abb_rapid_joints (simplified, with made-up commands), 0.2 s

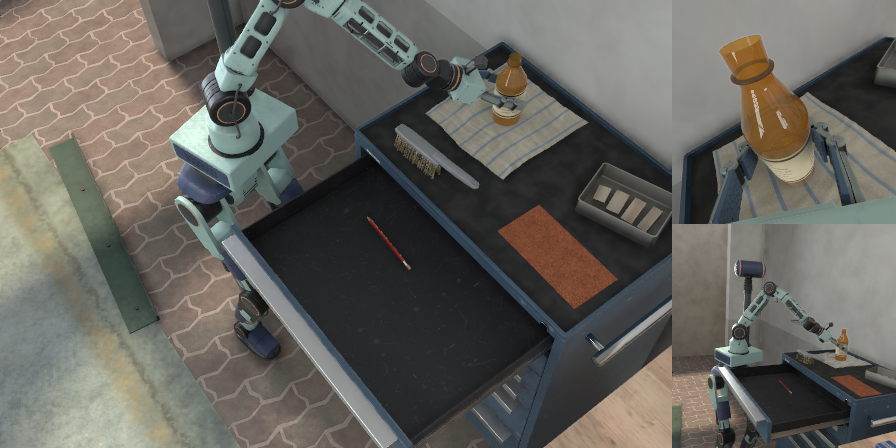R joints -57 29 -32 104 111 28 69, 589 435 1141, 55 65 -52, 76 -65 -1, 69. Torso joints 402. Camera 1181 -871 2607, -40 42 -82, 79 61 -7
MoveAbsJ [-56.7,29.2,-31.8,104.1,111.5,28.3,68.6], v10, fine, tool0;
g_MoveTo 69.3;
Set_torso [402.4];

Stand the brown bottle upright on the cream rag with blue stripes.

MoveAbsJ [-56.7,29.3,-31.8,104.1,111.5,28.3,68.5], v10, fine, tool0;
g_MoveTo 63.3;
